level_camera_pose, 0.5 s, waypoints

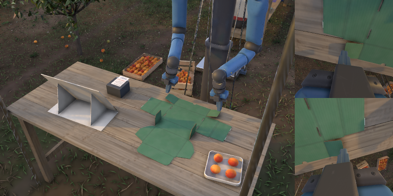R 100 1049 1432, -12 99 8, -83 -15 54, 0. L 394 1049 1239, 12 99 -7, -83 14 54, 0. Base. Camera 1120, -2 61 79, 100 3 0
R525762608488599508417485554000 L599762560512599493417514554000 B500500500

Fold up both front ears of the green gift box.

R520768611519597487419523553000 L603768557480597513419476553000
